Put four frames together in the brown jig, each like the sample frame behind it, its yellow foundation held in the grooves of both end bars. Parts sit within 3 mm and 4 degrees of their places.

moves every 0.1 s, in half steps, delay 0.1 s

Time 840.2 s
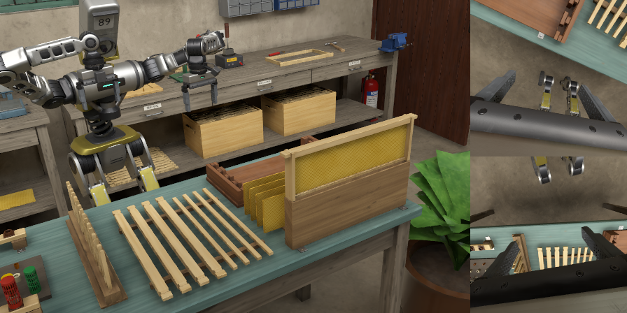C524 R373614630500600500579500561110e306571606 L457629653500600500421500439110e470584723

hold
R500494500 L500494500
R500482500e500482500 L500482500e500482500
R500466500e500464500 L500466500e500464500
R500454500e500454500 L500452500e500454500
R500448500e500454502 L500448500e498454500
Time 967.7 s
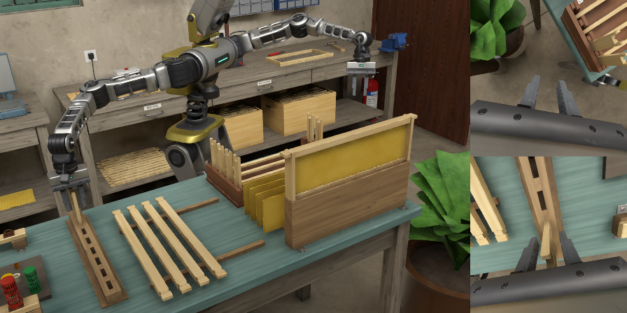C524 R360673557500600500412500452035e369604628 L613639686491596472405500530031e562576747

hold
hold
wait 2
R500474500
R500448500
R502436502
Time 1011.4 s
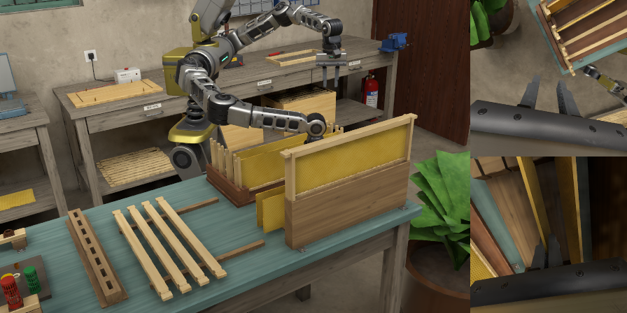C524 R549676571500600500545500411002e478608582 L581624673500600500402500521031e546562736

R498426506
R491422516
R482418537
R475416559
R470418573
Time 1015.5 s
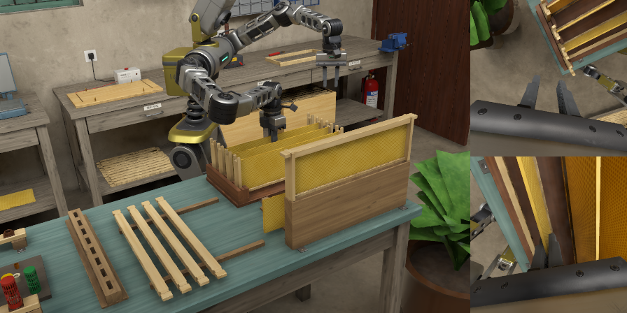C524 R522669642500600500547500412002e480608583 L581623674500600500402500521031e546562736

hold
R500502500498500500521
hold
R500502500
hold
R498486500
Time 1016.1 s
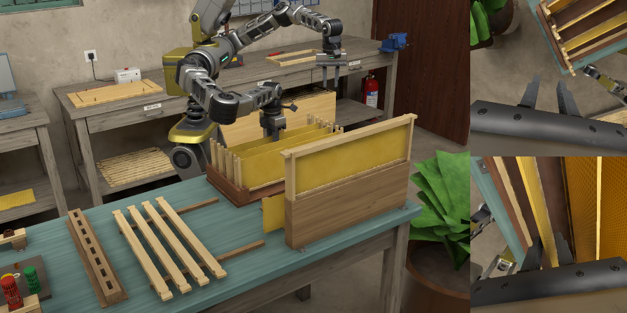C524 R522669642500600499547499412023e480609583 L581624674500600500402499521031e546562736

R500462500
R502442498
R502432496
R509438474
R523450441
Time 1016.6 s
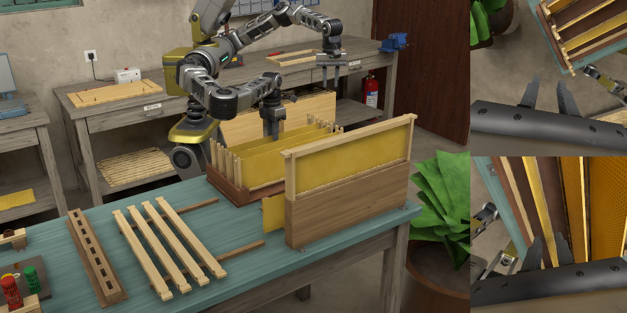C524 R522657641500600499547499412023e479603582 L581624674500600500402500521031e546562736

R534464414
R539476402
R541488400500502500500
R543498400
R543508400
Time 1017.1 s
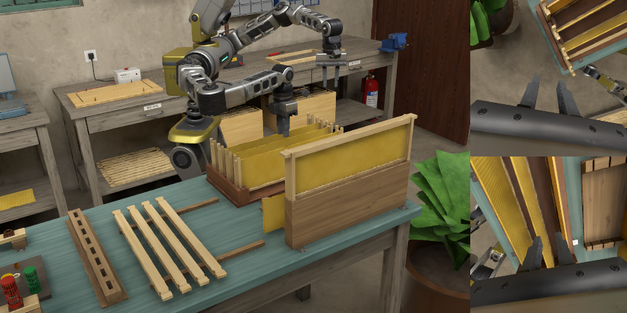C524 R532649617500600500546500411023e470600579 L581624674500600500402500521031e546562736

R541516400
R541518400
R539518400500502500500
R539516400e516494505
R539514400e528498509
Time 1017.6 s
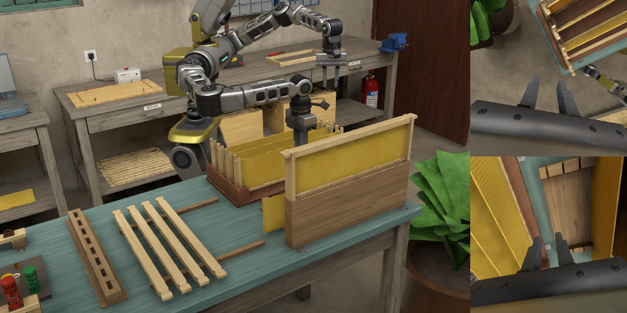C524 R543653589499600500545501411023e472600579 L581624674500600500402500521031e545562736

R539512400498500498500e533504514
R537516402e541504518
R532516415e545502520
R525512439
R516506467
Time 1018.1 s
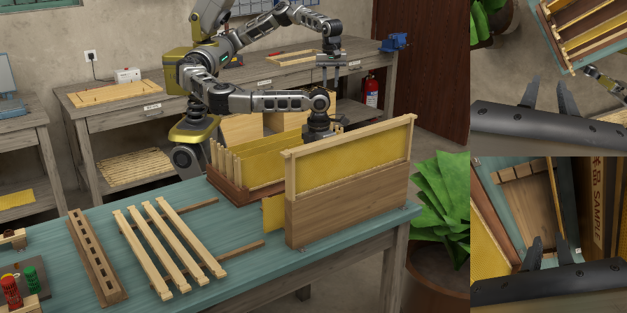C524 R552657564500600501545501411023e483601584 L581624673500600500402499521031e546562736

R507502488
R504500498
R502500500
hold
R500514500
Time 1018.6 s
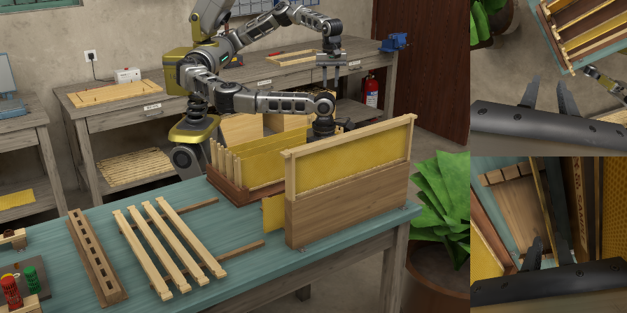C524 R553658562500600500545500411023e485601585 L581624673500600500402500521031e546562736

R500540500
R500560500
R500568498
R500562500
R502548502
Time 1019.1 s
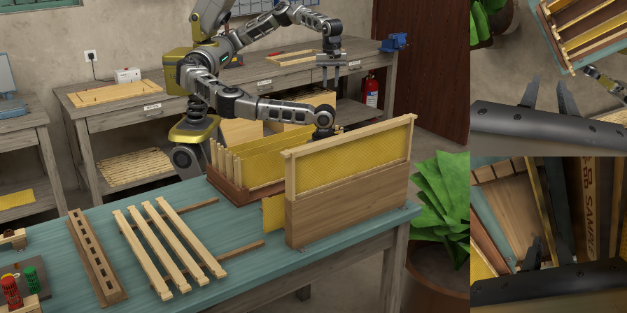C524 R553670561500600500545500411023e486607586 L581624673500600500402500521031e546562736

R500532500
R500516498
R500506500
hold
R500500500500500500476
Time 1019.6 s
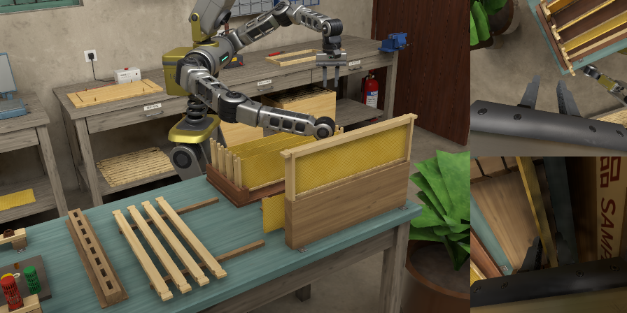C524 R553676561500600500545500411023e487609587 L581624673500600500402500521031e546562736

R500500500
hold
hold
hold
hold
R500474500
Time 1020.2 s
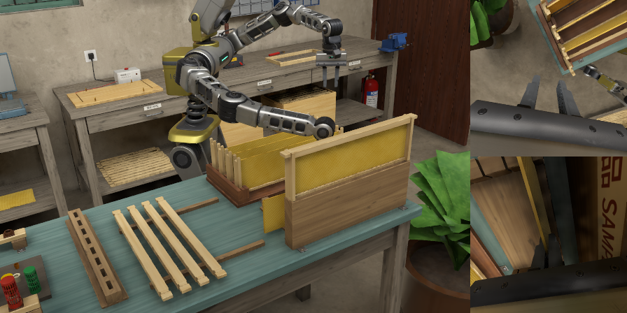C524 R553676562500600500545500411002e487609587 L581624673500600500402500521031e546562736

R500448502
R494432510
R487430521
R476432547
R464434570
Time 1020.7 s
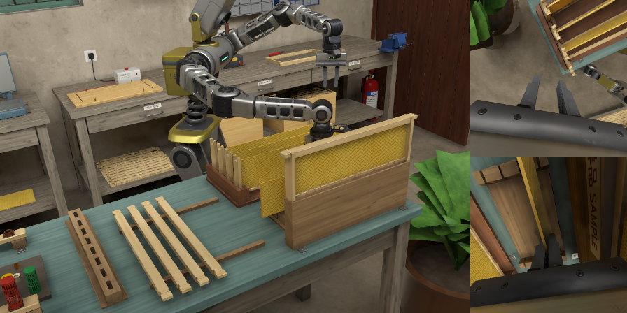C524 R551660567500600499545499411002e480602582 L581624673499600500402499521031e546562736

R460434580
R464434582
R470434583
R474432583
R476432585
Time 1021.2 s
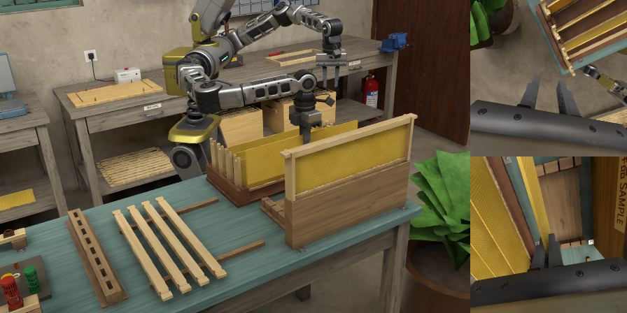C524 R542642589501600499545499411002e470597579 L581624673499600500402499521031e546562736

R478434589502498500500
R475444593
R471458597502498502500e512478505
R465474600
R459486602500498500500
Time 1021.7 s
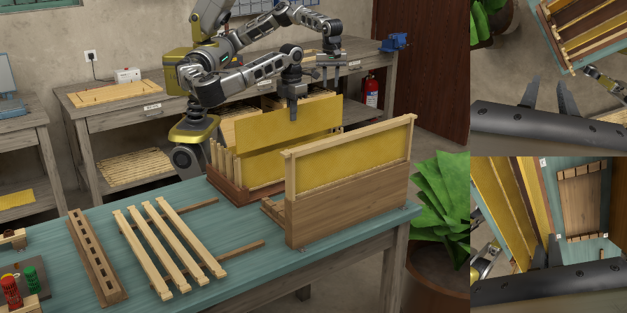C524 R534629613500600500546500411002e472592579 L581624674500600500402499521031e546562736

R455496602
R453500602
R453502602
R455502602
R457502602
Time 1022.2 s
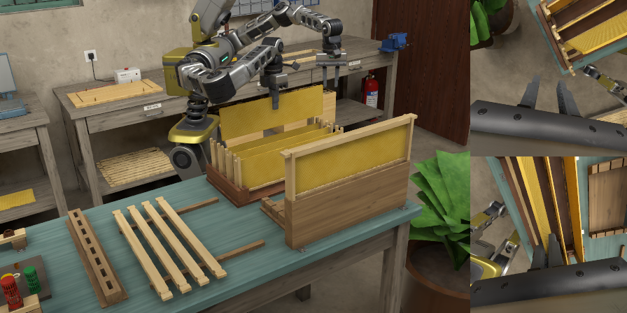C524 R521629640501600499547499412002e481590583 L581624673500600500402500521031e546562736

R461506594
R475518563
R489528529
R498522510
hold
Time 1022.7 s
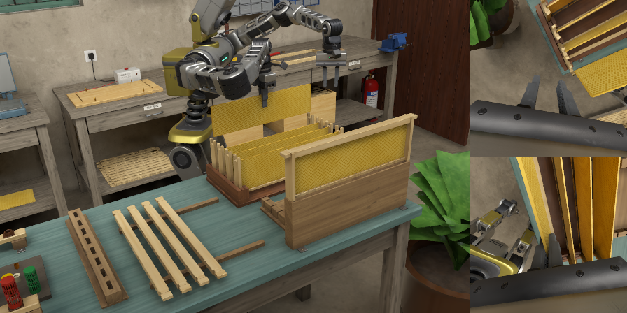C524 R515634654501600500547499412002e490591588 L581624673500600500402499521031e546562736

hold
hold
R500502498
R500508500
R500518500
R500526500
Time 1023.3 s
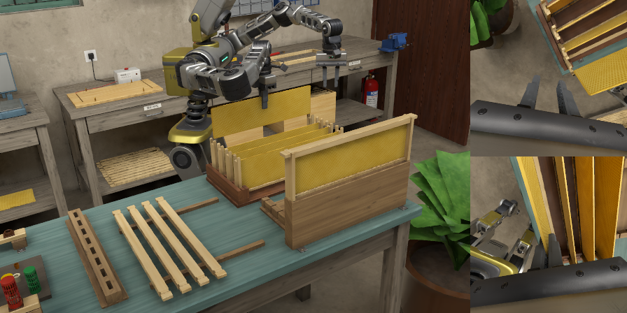C524 R515636655500600500547499412002e490592588 L581624674500600500402500521031e546562736

R500528500
R500530500
R500536500
R500542500e496514498
R500552500
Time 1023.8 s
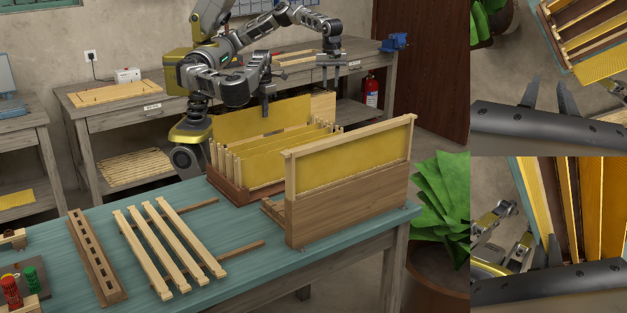C524 R515645655500600500547499412002e490597587 L581624673500600500402500521031e546562736

R500562500
R498568500
R498566498
R498560498500500502500
R498554498
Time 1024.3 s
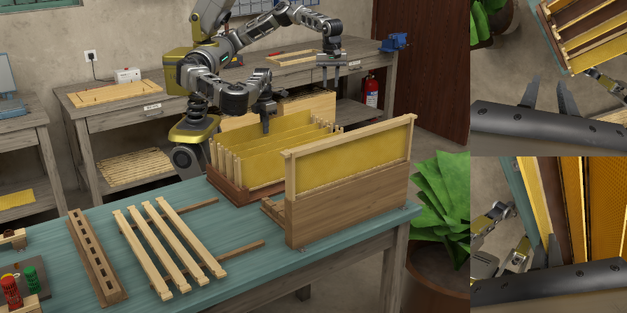C524 R515660655501600500547499412002e488604587 L580623674500600500402500521031e546562736

R498560498
R498562498
R504494498500500500500
hold
hold
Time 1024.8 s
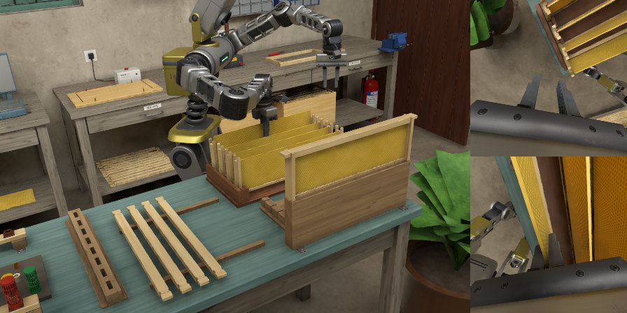C524 R516665655500600501547501412003e488607587 L581624673499600500402499521031e546562736

R504476500498500498500
hold
hold
hold
hold
hold
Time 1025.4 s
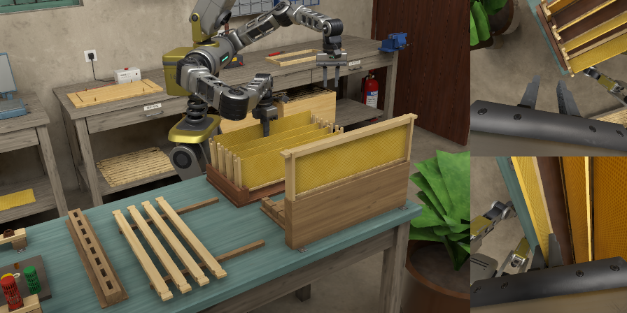C524 R516664655500600501547500412002e488607587 L581624673499600500402499521031e546562736

hold
R502462500
R502444500
R502432500
R502430500
R500448502
R498448500
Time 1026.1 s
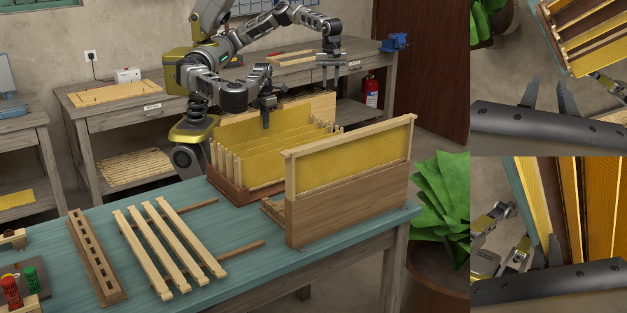C524 R516652655502600500547499412003e489600587 L581623674500600500402500521031e546562736

R496438500
R494434500
R496444500498500502500
R498458500e506472504
R500476500e502482502
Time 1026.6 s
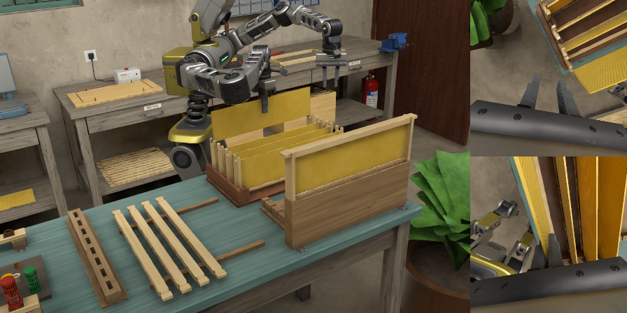C524 R515637655501600499547499412002e490592588 L581624673500600500402499521031e546562736

Re498492498
hold
hold
R500510502
R500520502502502502500
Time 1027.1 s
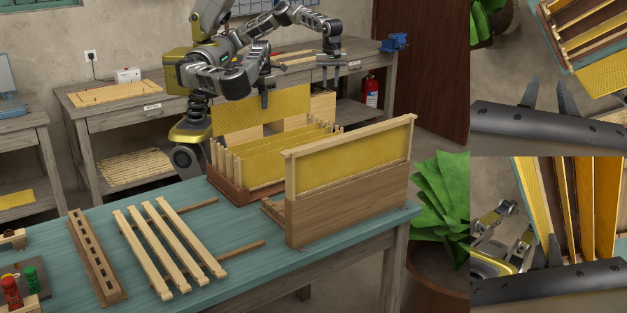C524 R515635654501600499547499412002e490592588 L581624674500600500402499521031e546562736

R500524500
R500522500
R500514502
hold
hold
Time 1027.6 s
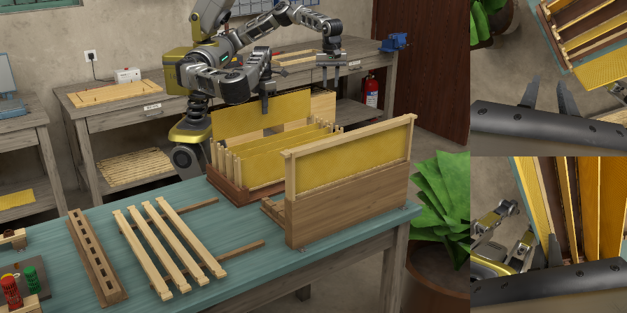C524 R515640655500600500546500411002e490594588 L581624673500600500402500521031e546562736

hold
R500502498500498500500
hold
R500502498
hold
hold
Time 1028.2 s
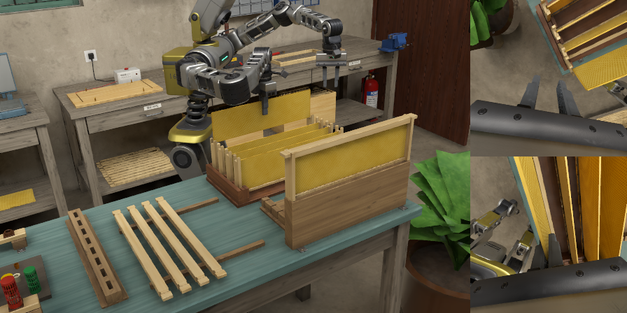C524 R515641654500600500547500412002e490595587 L581624673500600500402500521031e546562736

hold
R498502500
R498504500
R500508500
R500510500
R500510500
R500510500
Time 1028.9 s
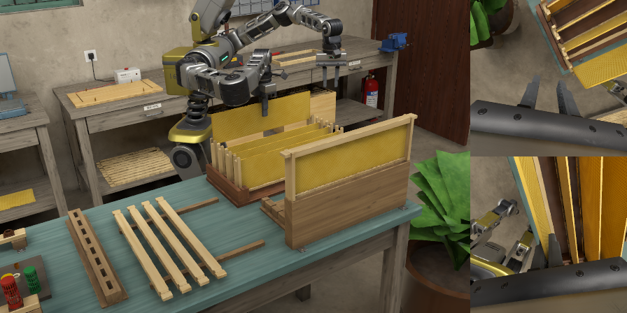C524 R515643654500600500547500412002e489596587 L581624673500600500402500521031e546562736

R500512500
R500514500
R500520500
R500526500
R500534500
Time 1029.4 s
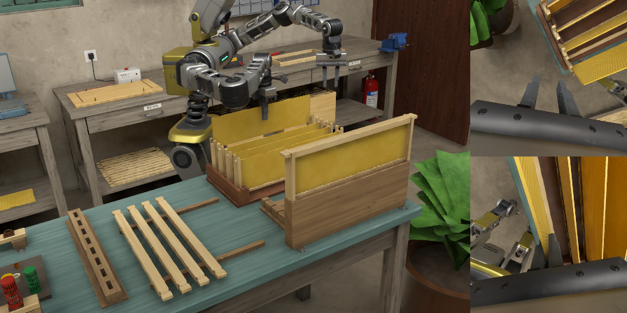C524 R515647654500600500547500412002e489599587 L581624673500600500402500521031e546562736

R500538500
R500540500
R500540500498500500500
R500536500
R500528500
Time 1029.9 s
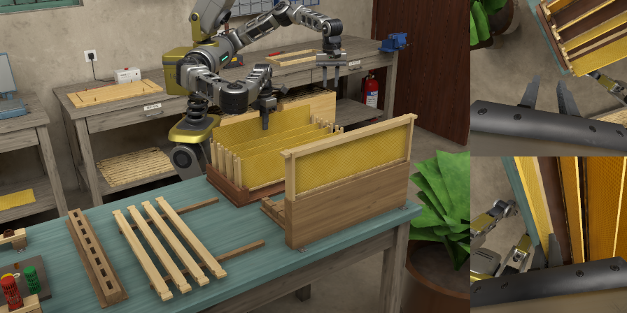C524 R515658654500600499547500412002e489604588 L581624673500600500402500521031e546562736

hold
R500504500
R500500500
hold
R500500500
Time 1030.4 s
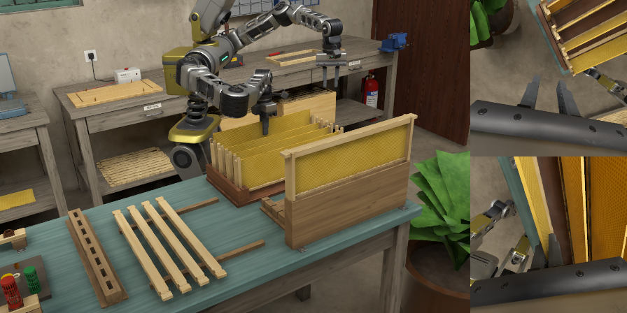C524 R515661654500600499547499412002e489605588 L581624673500600500402500521031e546562736

R500510500
R500522500
R500528500
R500530500
R500528500
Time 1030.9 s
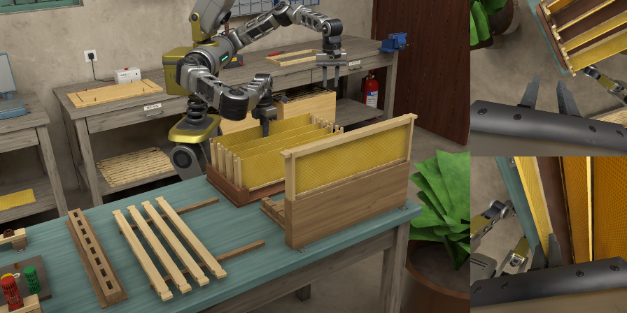C524 R515666654500600499547499412002e488608588 L581624673500600500402500521031e546562736

R500526500
R500520500
R500514500
R500508500
hold
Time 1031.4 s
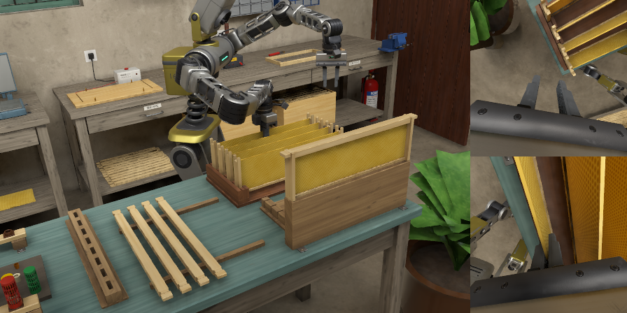C524 R515671654500600499547499412002e488611588 L581623674500600500402500521031e546561736

hold
R498504500500500500521
hold
hold
hold
R500486500e502486498
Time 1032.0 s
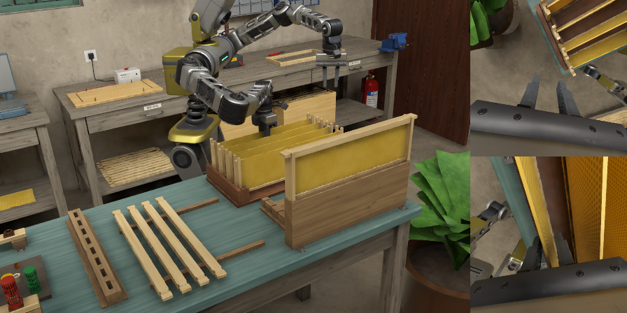C524 R515671654500600499547499412023e488611588 L581624673500600500402499521031e546562736

R500462500e504474496
R502440500
R500430500
R495430484500502502500
R488434455500508502500
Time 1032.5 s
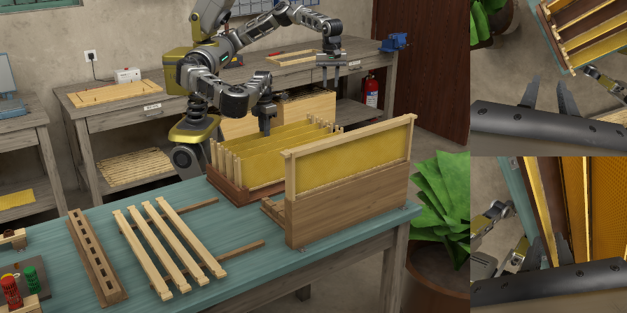C524 R515658654500600499547499412023e488603587 L581624674500600500402499521031e546562736

R480442427500514500500
R471456408500520500500
R463468402500526500500
R457478402500528500500
R451486401500530500504
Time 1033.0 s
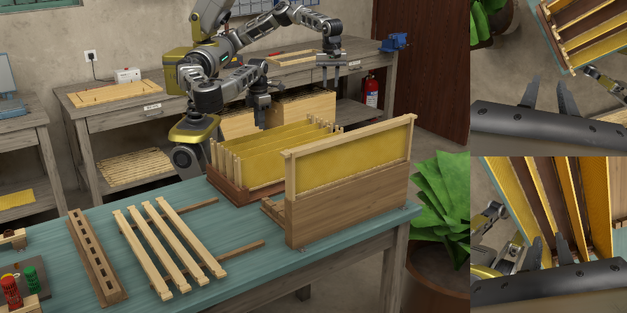C524 R508645632500600500530500405023e458597576 L581624673499600500402499521031e546562736

R445492401500532500500
R441498405500532502503
R439502407498532502500
R434506411498532500503
R432510413500534500500e388492544
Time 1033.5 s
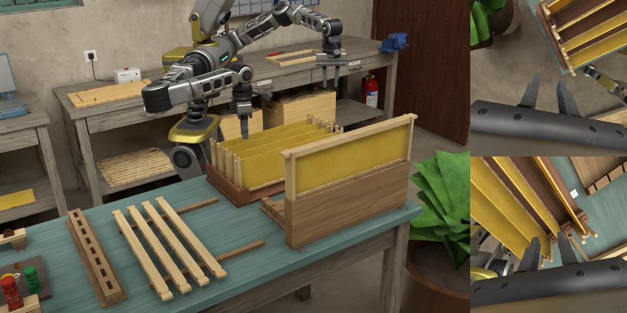C524 R492644607500600500501500400034e422594581 L581624673499600500402499521031e546562736

R428512414500534500503e399498551
R426514416498534500500e415500554
R424516420498534500500
R424516420500534500500
R422516422500534502505
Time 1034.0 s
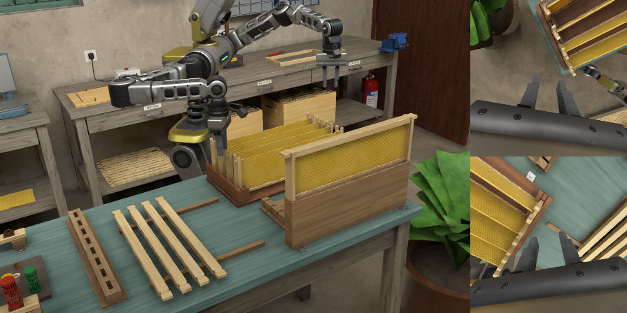C524 R472648584501600500470500405037e399592595 L581624674499600500402499521031e546562736

R420518424498534502500e456498544
R420518426498534500500e468502536
R420518426500532500500e472502531
R418518426500532500500e481502523
R418518426498532500500
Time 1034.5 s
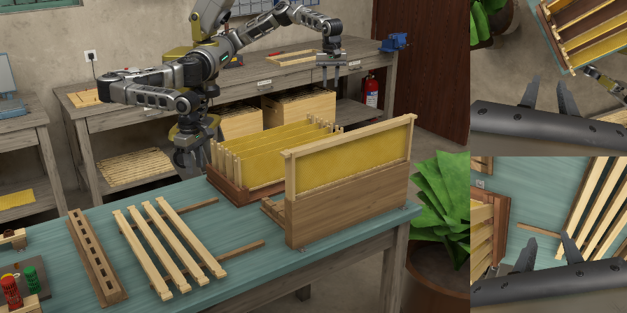C524 R450653563500600500442500419042e390592605 L581623673500600500402500521031e546561736

R417518428498532500503
R417518428500532502500
R417520428500530502500e504508494
R419520428500528500500e509516488
R421518428498526500500e515516479
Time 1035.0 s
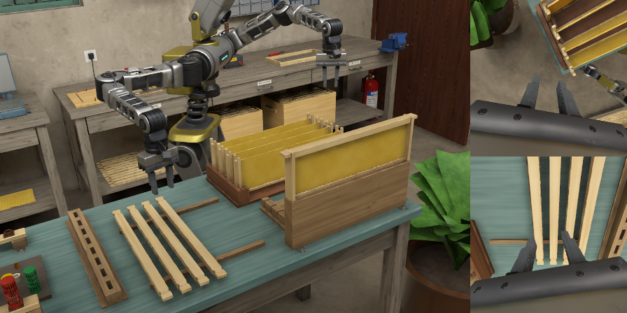C524 R427658544500600500421500439045e390594604 L581624674500600500402500521031e546562736

R421518430498526500500
R435516439498520502500
R454512456
R477508473
R491502490500500500500
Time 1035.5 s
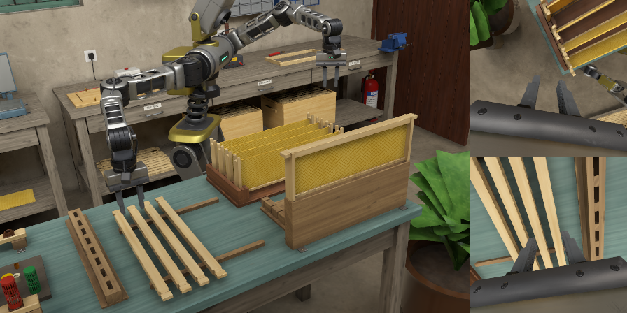C524 R410662528500600500412500453045e396596598 L581624673500600500402500521031e546561736

hold
R502500500
hold
R502514500
R500540498
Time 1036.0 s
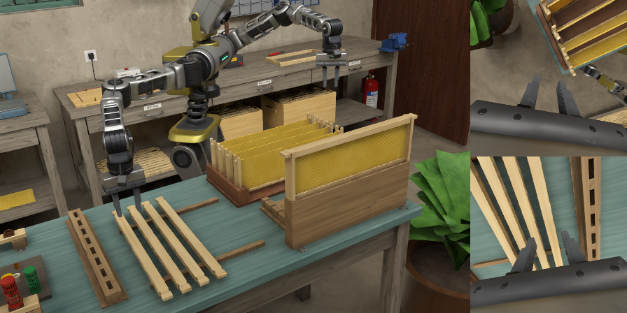C524 R410663528500600500412500453045e396596598 L581624674500600500402500521031e546561736

R500566498
R502584500e512534491
R502588500e517538487
R500584500e519536489
R500570500
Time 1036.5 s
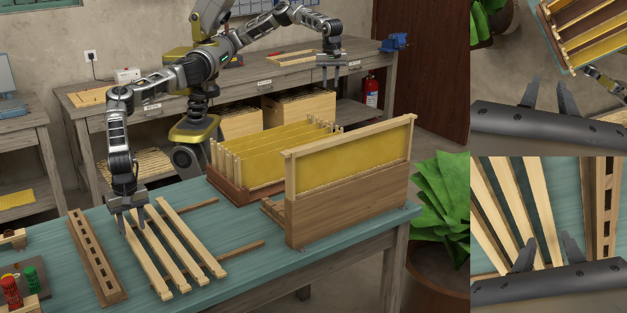C524 R410682528500600500412500453045e400604595 L581624673500600500402500521031e546561736

R502550500
R500530500
R500514500
hold
R500502500
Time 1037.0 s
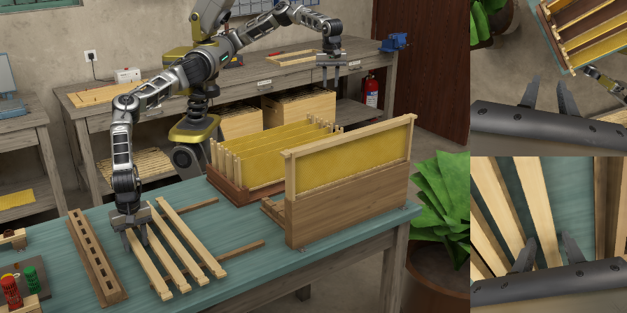C524 R410692528500600500412500453045e403608593 L581624673500600500402500521031e546561736

R498500500500500500460
R500500500500500500460
R500500500500500500473
hold
hold
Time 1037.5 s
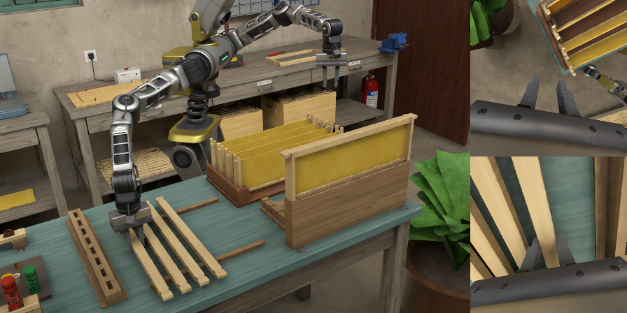C524 R410692527500600500412500453025e403608593 L581624674500600500402500521031e546561736

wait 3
R502474502
R510448506500498500500
R531436524500492500500
R554434543500484500500e460466534
R569436554500476500500e464472532
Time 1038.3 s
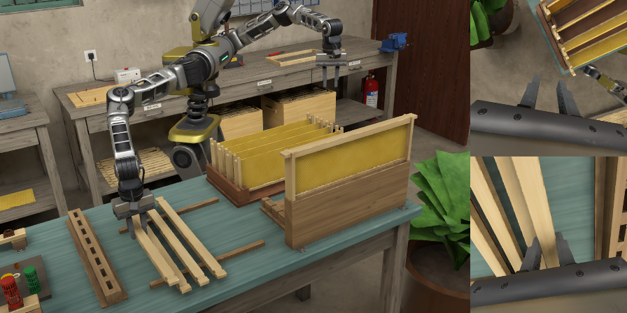C524 R416680532500600500415499448025e397600598 L581624673500600500402499521031e546561736

R575440556500470498500e473476527
R577446556500468498500e483480517
R579450558502468500500e489484511
R579454560502466500500
R579456560500466500500
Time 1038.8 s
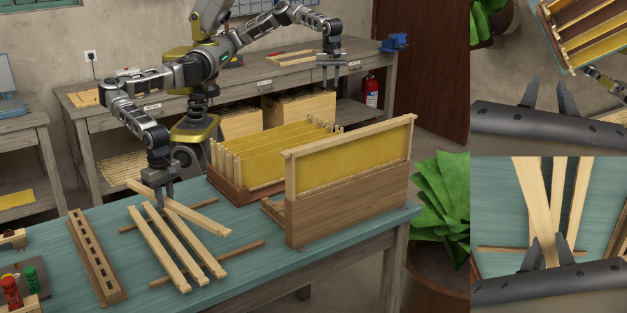C524 R437666548500600499434499425025e392595602 L581624673500600500402499521031e546561736

R581456560500466498500
R583456560502464498500e513496487
R583460560502462500500e519502479
R583462560500462500500e525506473
R585464560500464498500
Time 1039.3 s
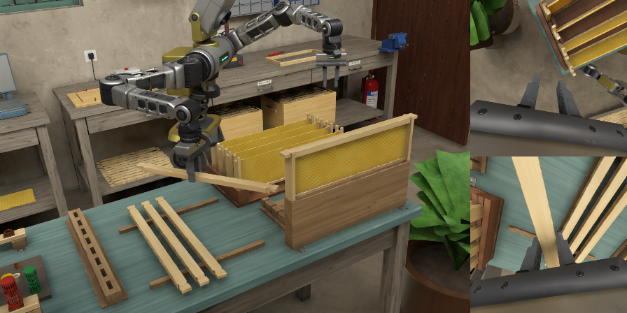C524 R459654564500600499463499407025e396593598 L581623673500600500402500521031e546561736

R585470560502464498500
R587474560502464500500
R587476560500464500500
R587480560500464500500
R589484561500464500500
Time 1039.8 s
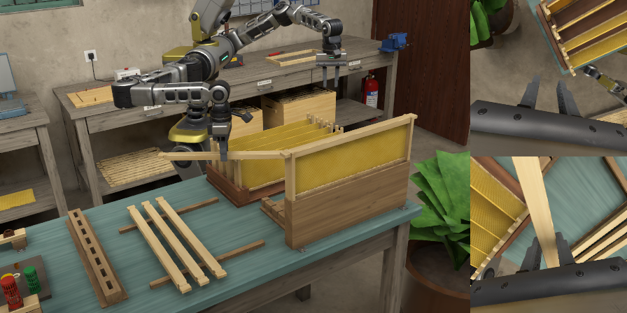C524 R483647581500600499496499400025e411593586 L581624674500600500402500521031e546561736

R591488563500464498500
R589490563500466498500
R589492561502466500500
R591494561502468500500
R591500561500468498500
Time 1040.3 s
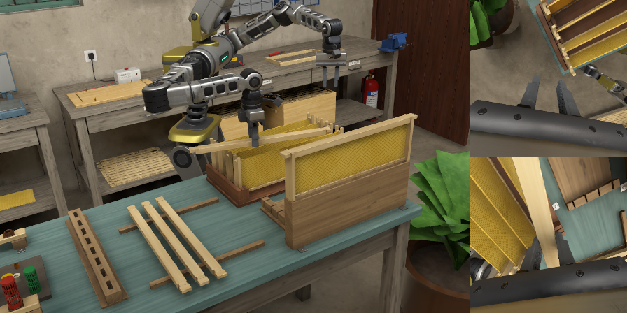C524 R507645598499600500528500404025e439595576 L581624673500600500402500521031e546561736

R591504561500470498500e612502494
R587508560500476498500e610502503
R581514556500482498500e600502511
R552524537
R523528515
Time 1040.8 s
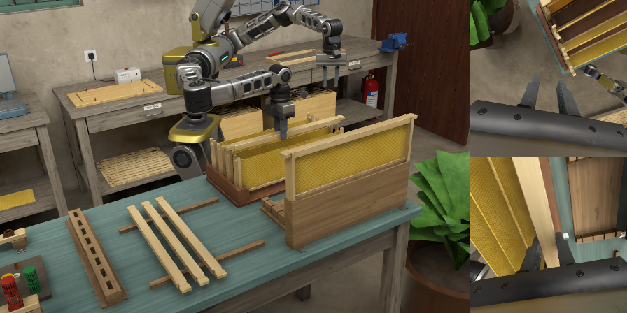C524 R529648612500600500547500412025e465596577 L581624674500600500402499521031e546561736

R506522504
R500508500500500500500
hold
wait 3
R500502500
R500506500
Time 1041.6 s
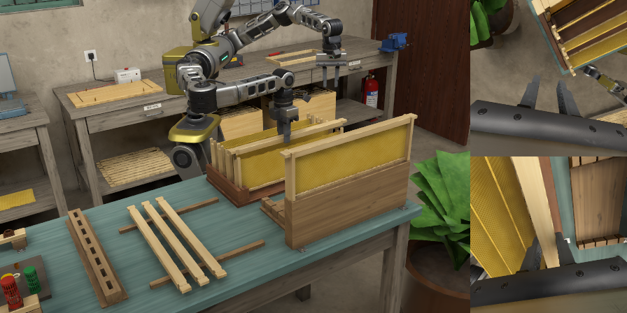C524 R529651613500600500547500412025e466597577 L581624673500600500402499521031e546561736

R500512500
R500516500
R500518500
R500518500
R500516500
